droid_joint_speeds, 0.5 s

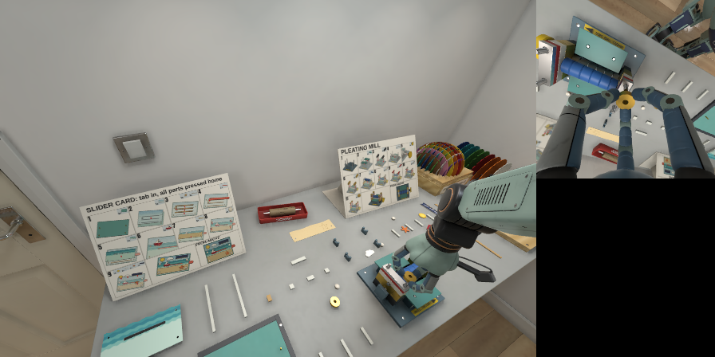R joints 33 0 124 8 47 -142, 289 -189 154, 1 0 -100, -24 97 0, 21, tips 0 -18 146, 16 9 146, -16 9 146. Torso joints 227. Base. Camera 61 201 668, 80 -8 -60, -10 -100 0

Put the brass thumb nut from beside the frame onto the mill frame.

[0.02, 0.02, 0.01, 0.01, -0.01, -0.08, 0.96, 0.000, 0.000, 0.000, 0.000, 0.000, 0.000, 0.000, 0.000, 0.000, 0.000, 0.000, 0.000, 0.000]
